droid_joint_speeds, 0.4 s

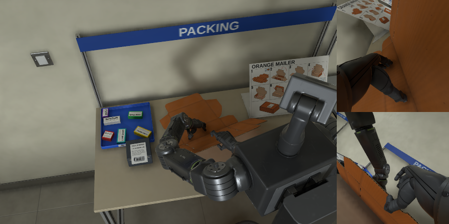R joints -14 12 -49 127 -51 -41 46, 380 38 178, 65 22 -72, 68 24 69, 28, tips 12 12 90, 13 68 92, 5 37 63, -8 34 56, -18 33 50. L joints 56 18 -84 53 102 -43 -63, 554 32 13, 2 -2 -100, -19 98 -2, 81, tips 12 10 103, 18 -89 104, 3 -91 105, -11 -90 102, -24 -88 86. Torso joints 832. Base. Camera -295 492 1327, 61 -22 -76, -40 -92 -5

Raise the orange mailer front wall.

[0.00, 0.00, 0.00, 0.01, 0.00, -0.01, -0.01, 0.64, 0.005, -0.001, 0.002, 0.000, 0.000, 0.000, 0.000, 0.000, 0.000, 0.000, 0.000, 0.000, 0.000, 0.000, 0.000, 0.00, 0.00, 0.00, 0.00, 0.00, 0.00, 0.00, 0.11, 0.000, 0.000, 0.000, 0.000, 0.000, 0.000, 0.002, 0.004, 0.002, 0.000, 0.000, 0.000, 0.000, 0.000, 0.000, 0.000, 0.000, 0.000, 0.000]
